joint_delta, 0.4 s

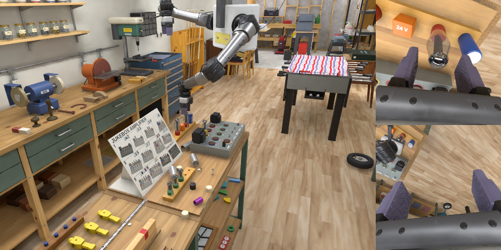R joints 106 45 -87 121 -73 96 -103, 415 -170 627, 0 0 -100, 0 -100 0, 94. L joints 56 24 -106 94 53 -66 45, 389 75 146, 0 0 -100, -62 -79 0, 57. Torso joints 660. Base. Camera 988 1692 808, -32 -86 -41, -93 36 -2

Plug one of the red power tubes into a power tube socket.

R501500501499501501500500 L468476488426487545479500 T499 B500500500
